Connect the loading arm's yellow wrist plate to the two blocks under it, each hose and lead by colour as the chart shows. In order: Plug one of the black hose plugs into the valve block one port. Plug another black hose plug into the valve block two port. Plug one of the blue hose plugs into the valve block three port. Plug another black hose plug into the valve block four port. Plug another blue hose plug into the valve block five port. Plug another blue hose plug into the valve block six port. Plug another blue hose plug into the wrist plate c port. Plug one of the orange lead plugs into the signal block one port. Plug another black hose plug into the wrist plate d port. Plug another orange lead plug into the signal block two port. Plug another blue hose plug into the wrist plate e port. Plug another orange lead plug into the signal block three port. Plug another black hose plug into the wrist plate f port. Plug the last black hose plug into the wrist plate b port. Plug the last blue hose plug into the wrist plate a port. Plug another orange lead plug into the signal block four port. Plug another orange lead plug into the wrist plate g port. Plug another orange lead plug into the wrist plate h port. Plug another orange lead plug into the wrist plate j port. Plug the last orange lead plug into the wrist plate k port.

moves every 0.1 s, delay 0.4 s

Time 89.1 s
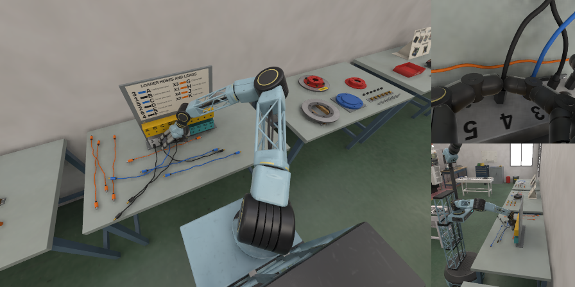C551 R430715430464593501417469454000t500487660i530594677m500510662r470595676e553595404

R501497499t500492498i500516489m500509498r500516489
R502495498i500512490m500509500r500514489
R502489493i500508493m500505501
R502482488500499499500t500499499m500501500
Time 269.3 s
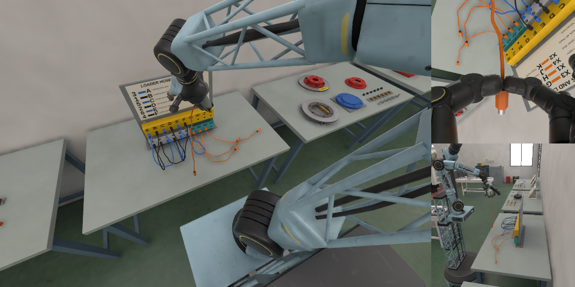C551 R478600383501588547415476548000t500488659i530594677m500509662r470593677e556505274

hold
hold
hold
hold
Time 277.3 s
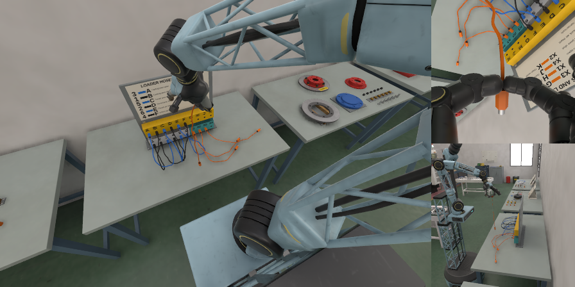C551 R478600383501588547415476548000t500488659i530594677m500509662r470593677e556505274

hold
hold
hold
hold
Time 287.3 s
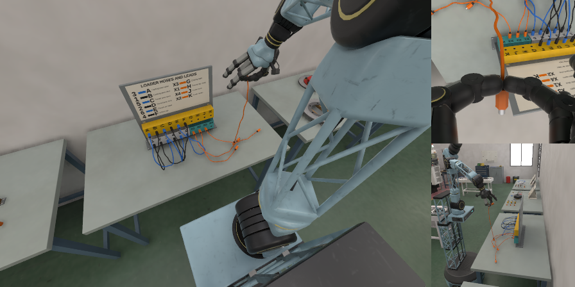C551 R531599422469592523409478465000t500488659i530594676m500509662r470594676e537503296

Re500500498
R500498500e500500498
R499498500e500499498
R500498499e499499498
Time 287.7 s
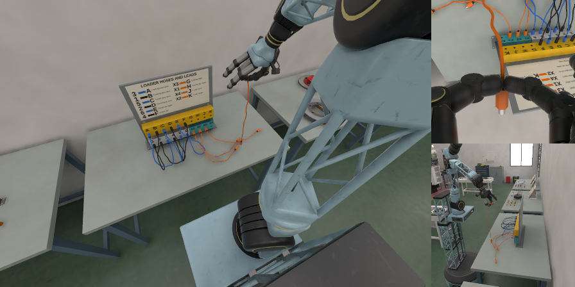C551 R531598422469592524409479465000t500488659i530594676m500509662r470594676e537502295

R500498499501500500500e499500497
hold
R500498500e499500498
R499498500500500499500e499499498
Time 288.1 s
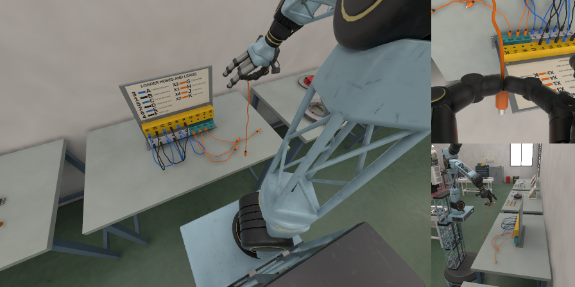C551 R531598422469592524409479465000t500488659i530594676m500509662r470594676e537502295

R499498499e499500498
Re499500498
R500498500e498500499
R499498500501500500500e498499499
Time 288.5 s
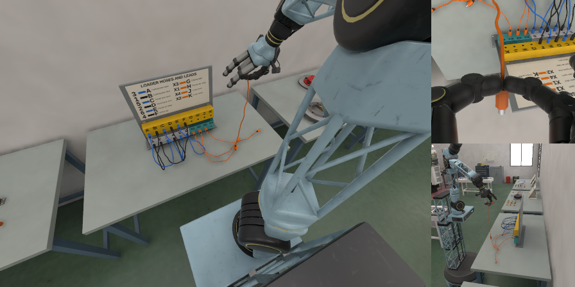C551 R531597422469592525409479465000t500488659i530594676m500509662r470594676e537502294

hold
hold
R500499499
Re498500499
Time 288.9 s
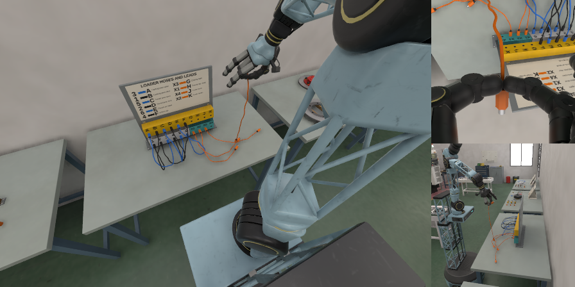C551 R531596422470592525409480465000t500488659i530594676m500509662r470594676e536502294

R499498500
R500499500500500499500
R499499500e498500499
Re497500499
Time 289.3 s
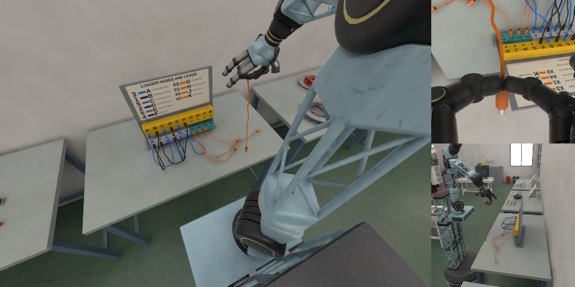C551 R531596421470592526409480464000t500488659i530594676m500509662r470594676e536502293

hold
hold
hold
R500499500e498500499
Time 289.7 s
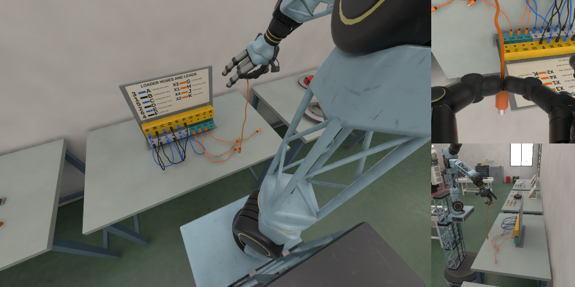C551 R531596421471592526408481464000t500488659i530594676m500509662r470594676e535502293

R499499500500500499500e497500499
Re498500499
hold
hold
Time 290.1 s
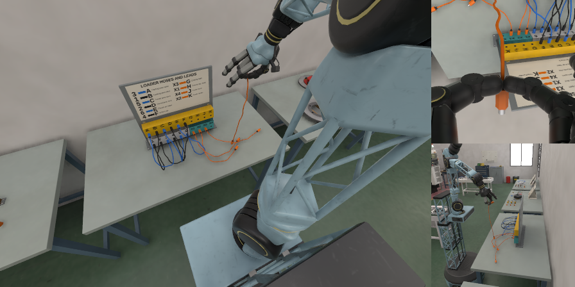C551 R531596421471592526408481464000t500488659i530594676m500509662r470594676e535502293

R499500500
hold
Re497500499
hold
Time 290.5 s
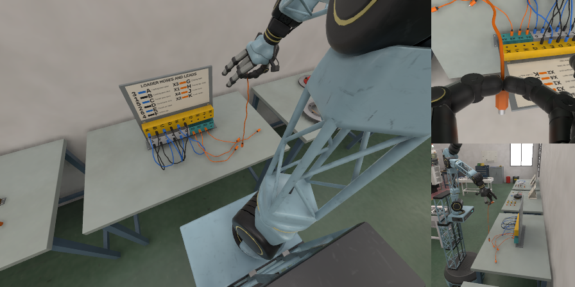C551 R531595421472592526408482464000t500488659i530594676m500509662r470594676e534502293

hold
R500500500500500499500
hold
hold
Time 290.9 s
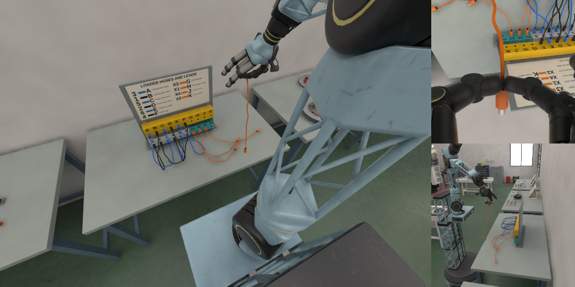C551 R530595421472592526408482464000t500488659i530594676m500509662r470594676e534502293

R500500500
hold
hold
hold
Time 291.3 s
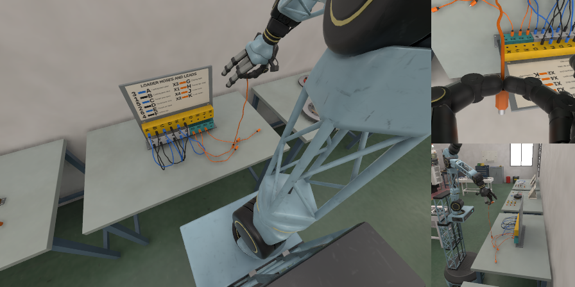C551 R530595421473593526408483464000t500488659i530594676m500509662r470594676e533502293

R500500500
hold
hold
R500501500
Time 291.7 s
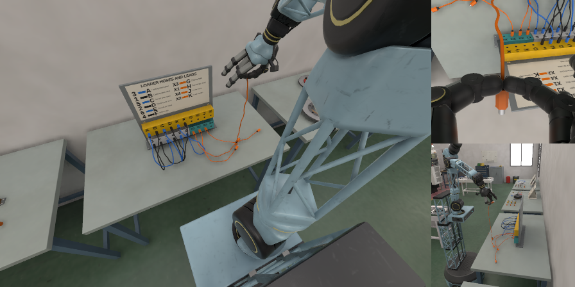C551 R530595421473593526408483464000t500488659i530594676m500509662r470594676e533502293

Re496499501
hold
R500500500
hold
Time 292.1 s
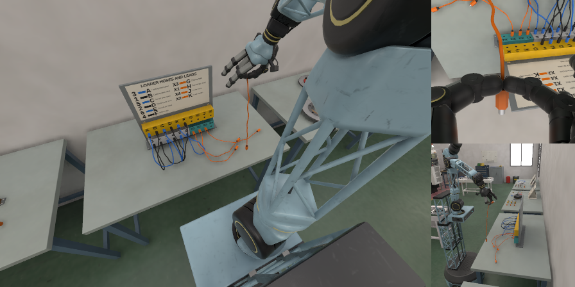C551 R530595421473593526408483464000t500488659i530594676m500509662r470594676e533502293

hold
hold
hold
hold
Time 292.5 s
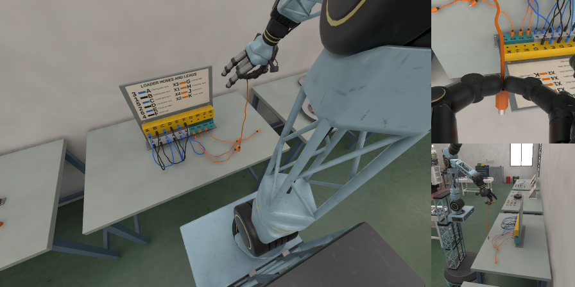C551 R530596421473593526408483465000t500488659i530594676m500509662r470594676e532502293

hold
hold
hold
hold
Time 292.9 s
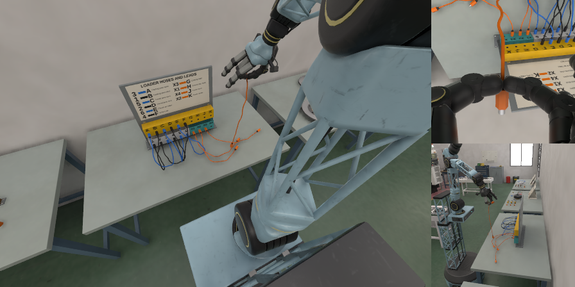C551 R530596421473593526408483464000t500488659i530594676m500509662r470594676e532502293

hold
hold
hold
hold
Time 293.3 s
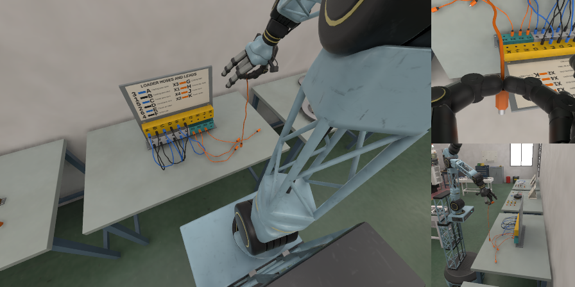C551 R530596421473593526408483464000t500488659i530594676m500509662r470594676e532502293

hold
hold
hold
hold
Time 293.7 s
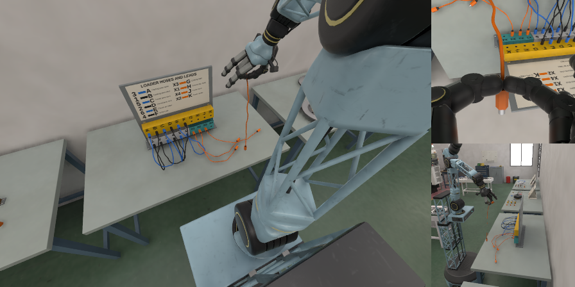C551 R530596422473593526408483464000t500488659i530594676m500509662r470594676e532502293

hold
hold
hold
hold
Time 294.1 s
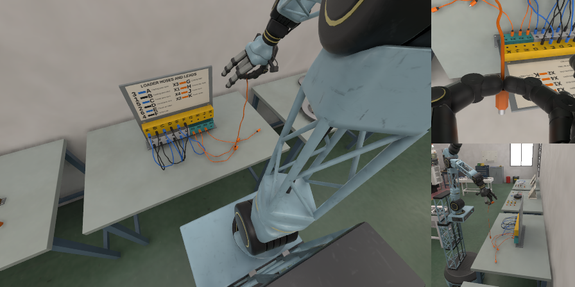C551 R530596422473593526408483464000t500488659i530594676m500509662r470594676e532502293

hold
hold
hold
hold
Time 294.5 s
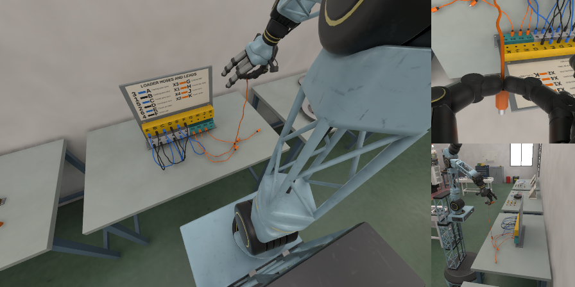C551 R530596422473593526408483464000t500488659i530594676m500509662r470594676e532502293

hold
hold
hold
hold
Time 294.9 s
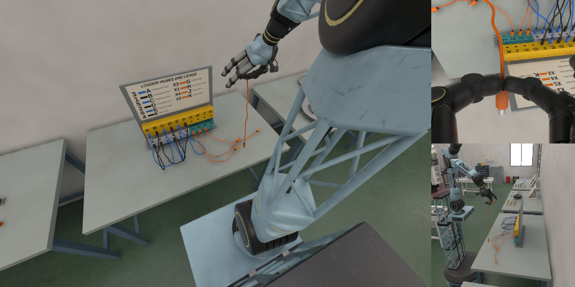C551 R530596421473593526408483464000t500488659i530594676m500509662r470594676e532502293

hold
hold
hold
hold
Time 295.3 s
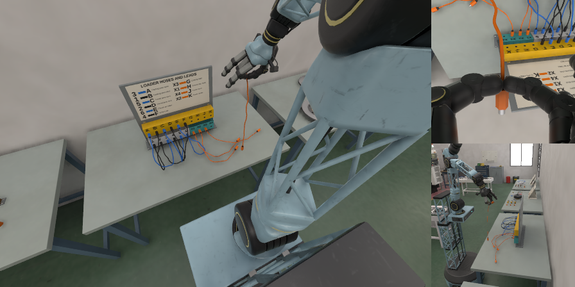C551 R530596421473593526408483464000t500488659i530594676m500509662r470594676e532502293

hold
hold
hold
hold
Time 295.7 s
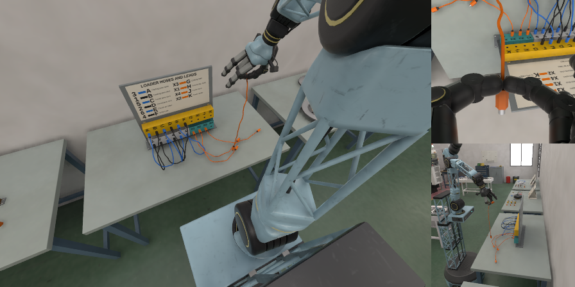C551 R530596422473593526408483464000t500488659i530594676m500509662r470594676e532502293

hold
hold
hold
hold
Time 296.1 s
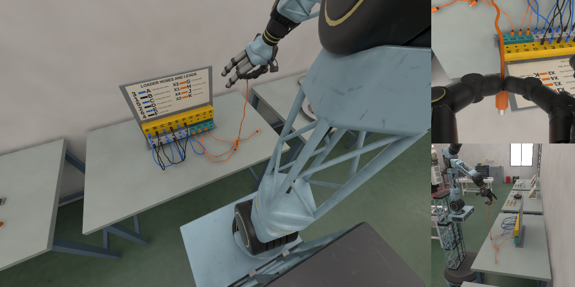C551 R530596421473593526408483464000t500488659i530594676m500509662r470594676e532502293

R506502513
R513503528501498500500
R519506543501495501500e495507548
R523506549501492501500
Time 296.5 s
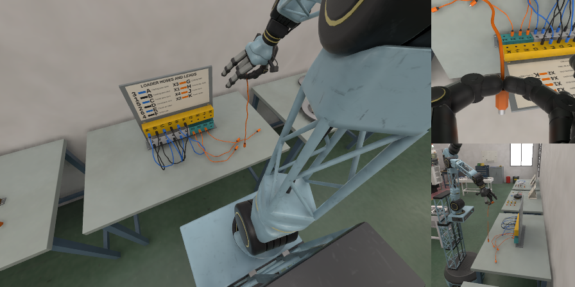C551 R530596422473593526408483464000t500488659i530594676m500509662r470594676e532502293

R527506554501489501500t500513492m500479486r500501500
R526507557501489502500t500515490m500476483
R524507554501490502500t500517488m500473480
R525505550502490501500t500519487m500470477
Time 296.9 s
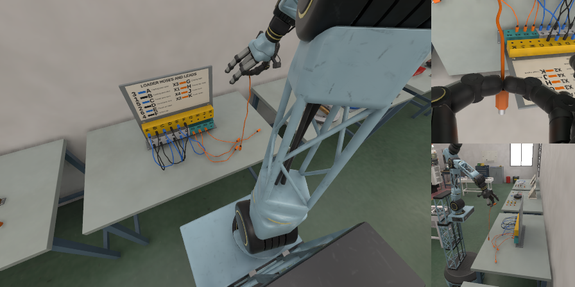C551 R535597433471592525410483460000t500488659i530594676m500509662r470594676e530503304

R524506550502490501500t500520485m500468474
R523506550502491501500t500521484m500466472
R522506548502491501500
R520505545501491501500
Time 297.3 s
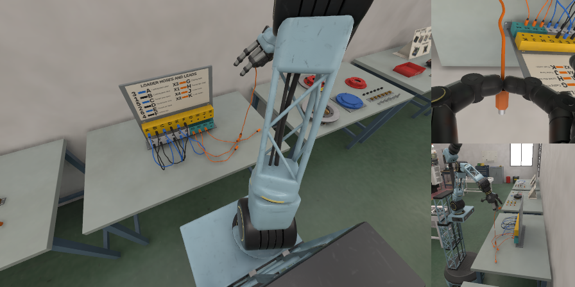C551 R548600459465591520419481445000t500488659i530594676m500510662r470595676e533514339

R518505541501492501500e526536543
R516505538501493501500e531536536
R516503535501494501500e535539534
R514505532501496500500e532539531
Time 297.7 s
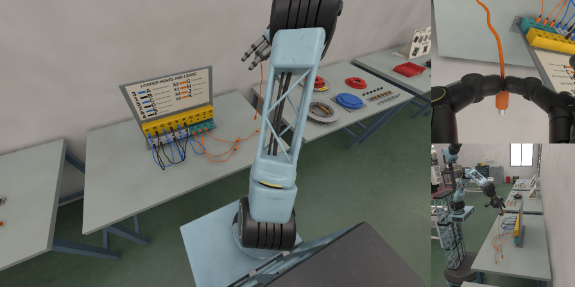C551 R557602479461591515428480434000t500488659i530594676m500510662r470595676e541529361

R513508529
R510509526
R508509525500501501500
R507513523
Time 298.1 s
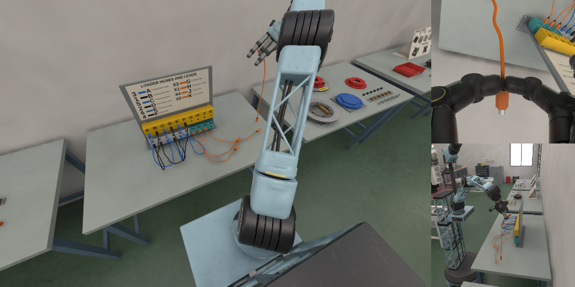C551 R564604494459591511434480427000t500488659i530594676m500510662r470595676e555546376

R499526512499500502500
R487537499498500503500
R480541489497500502500
R478541481496501501500
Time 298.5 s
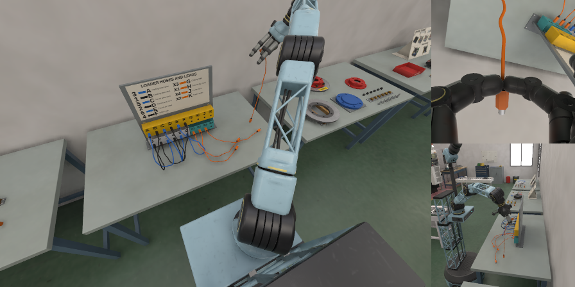C551 R568608503459590511434479428000t500488659i530594676m500510662r470595676e559558385

R478540475495502500500
R475541469494503500500
R471545467492503499500
R468550466492503499500e480485493
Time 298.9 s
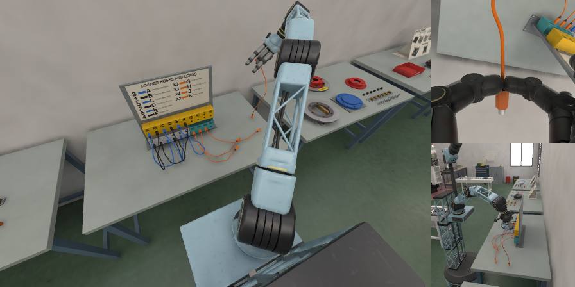C551 R563623502456589508435474428000t500488659i530594676m500510662r470595676e559562387

R468550465492502500500e481489495
R469549464492502500500e484493498
R470550464491503500500e486497500
R469551465491503501500e487501503
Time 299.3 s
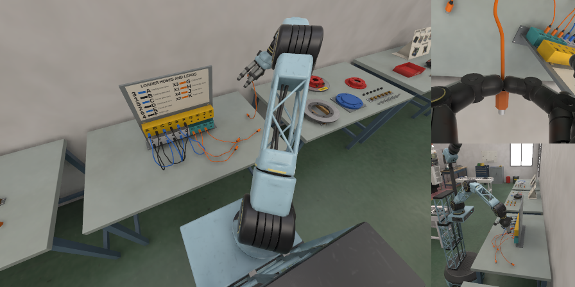C551 R551642489456590501432468434000t500488659i530594676m500510662r470595676e553551381

R469550465492502501500
R469550465492502501500
R469551464492502501500
R469551465492502501500
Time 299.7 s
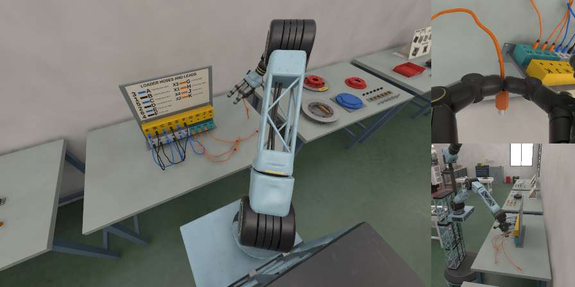C551 R536666472455589491430459442000t500488659i530594676m500510662r470595676e545547380

R468550465493501501500e489514512
R467550467493501502500e488519515
R464551471492502502500e488524517
R460548483492502502500e486531521
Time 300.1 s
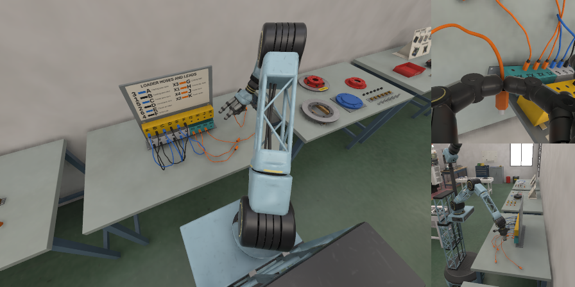C551 R523687457453587483429451449000t500488659i530594676m500510662r470595676e541551383

R457543496493500502500e483536523
R461533509496499502500e483535521
R473522517498500501500t500520486m500469476r500499500
R486510516t500521484m500467473
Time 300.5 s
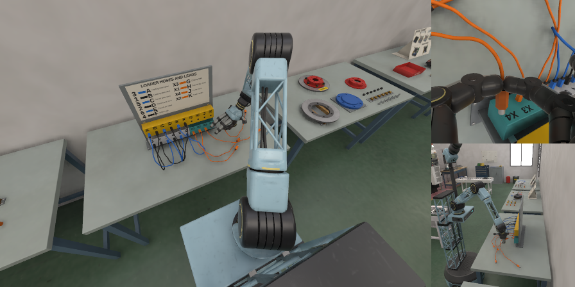C551 R510706446451583476429445456000t500488659i530594676m500510662r470595676e537557388

hold
hold
Rt500518487i500498501m500471478r500498501
R500500500t500515490i500493503m500475483r500494502
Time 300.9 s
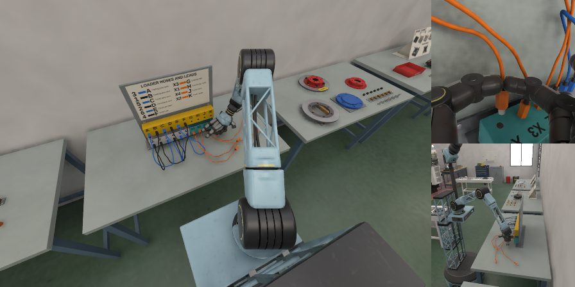C551 R496718450449581470431441459000t500488659i530594676m500510662r470594677e531572397

Rt500512492i500494503m500480487
R500500501501500500500t500511493i500498501m500481488r500498501
R498498505502501501500i500503499r500503499
R496497508
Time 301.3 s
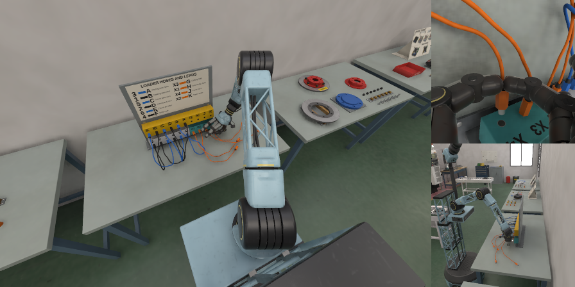C551 R495719451449581471430441459000t500488659i530594676m500510662r470593677e530573398

R497498508501501501500
R498499506i500502499r500503499
R498500505
R497499505502501499500
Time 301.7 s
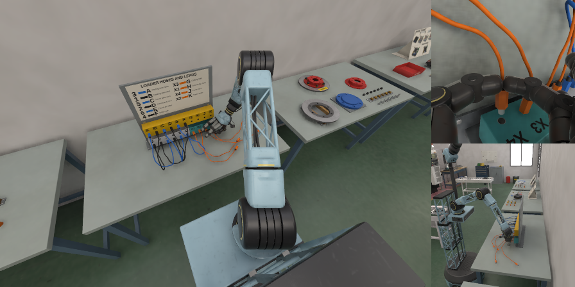C551 R495718453448581473431441458000t500488659i530591678m500509662r470591678e530573398

R497495503508504497500
R498491501513507495500t500513491i500501499m500479486
R498490500513507495500t500515490m500476483
R498492501510505495500t500517488m500473480
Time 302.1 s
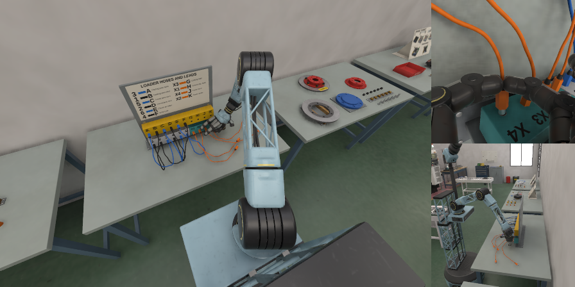C551 R494718455448581473431441458000t500488659i530593677m500510662r470594677e530574398

R499493501509504496500t500520485i500501500m500470477
R499493501511504496500t500522484m500468474
R498494501514505495500t500523482m500466472
R498496502513505493500
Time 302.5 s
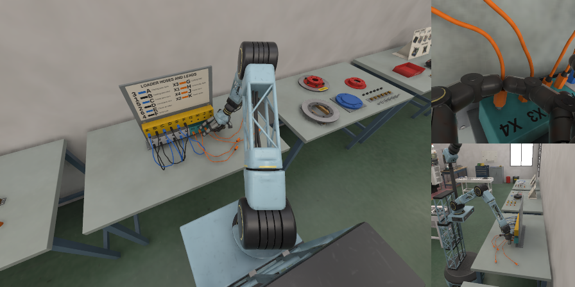C551 R493716455451587490424452456000t500487660i530594676m500509662r470594677e530565394

R499497503504501493500e487492494
R499497506495498494500
R498497508495498496500
R497497510
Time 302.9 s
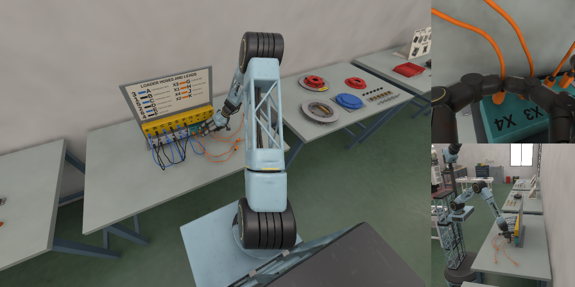C551 R492716455457590506418464455000t500487661i530595676m500509662r470594677e530557389

R497497511
R495497511
hold
hold
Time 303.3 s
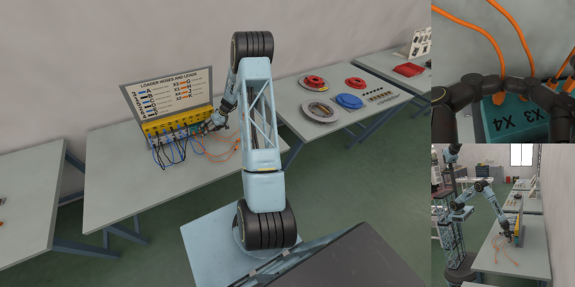C551 R492715456464593502416469455000t500487661i530595676m500509662r470594677e522557388

R498497506
R499498504
hold
R499498504
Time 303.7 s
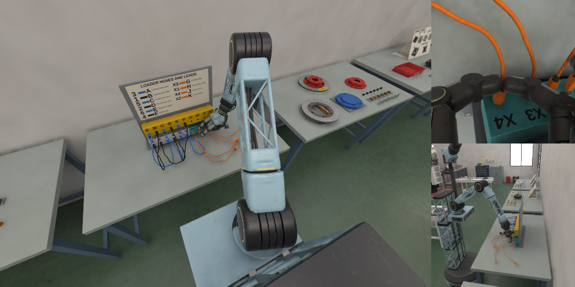C551 R492715457464593502416469455000t500487660i530595676m500509662r470594677e521557389

hold
R499498505
R499498504t500523483i500501500m500467474r500501499
R500498503t500514488i500510495m500478483r500511494
Rt500501496i500517491m500497494r500520489
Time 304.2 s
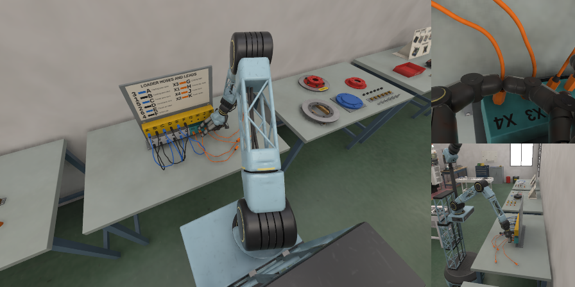C551 R492715457464593502416469455000t500487660i530595676m500509662r470594677e522557388

R500498502t500493498i500521487m500508498r500520488
R501497501t500493499i500518488m500510499r500516489
Rt500493498i500514489m500510500r500514489
R501495498t500497499i500509493m500504500
R503486496m500501500
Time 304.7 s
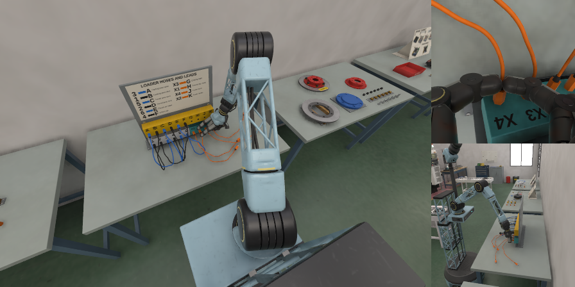C551 R492715457464593502416469455001t500486659i530607670m500510660r470608669e523557388

R508474493500501500500
R515460489500507499500
R523450487500513497500m500499500
R531446487500519496500
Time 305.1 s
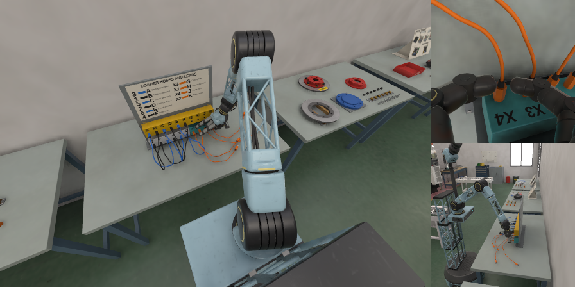C551 R493714456464593503416469455016t500479658i530623659m500519660r470624658e523556387

R539450490500523496500e492460458
R550461497500526495500e491471466
R551473502500525495500e493482478
R532487503499515497500
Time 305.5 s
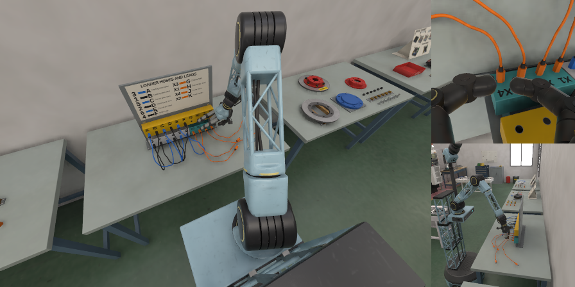C551 R500696452467594508410472466016t500479657i530625657m500518660r470625657e524543377

R511497501
hold
R499501500500500499500
hold
